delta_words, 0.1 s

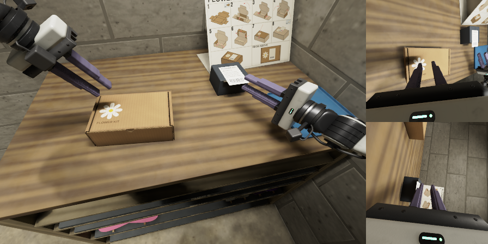R 205 321 428, -60 8 80, -1 -100 10, 24. L -223 286 362, 41 88 23, 87 -46 20, 32. Base. Head -3 50. Camera 1263, 0 77 64, 100 0 0

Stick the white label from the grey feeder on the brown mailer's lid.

R right 6 down 36 away 8 tipaway 1 L right 12 up 5 away 13 cw 2 tipleft 9 B500500500 E501500
